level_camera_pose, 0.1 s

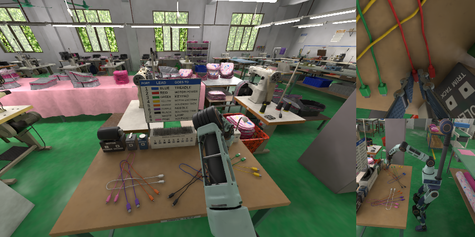R 367 700 659, 24 94 25, -71 0 70, 13. Base. Head -6 32. Camera 725, 0 53 85, 100 0 0
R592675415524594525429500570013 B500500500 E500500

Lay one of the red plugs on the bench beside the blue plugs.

R592673414524594524429500571000 E500499
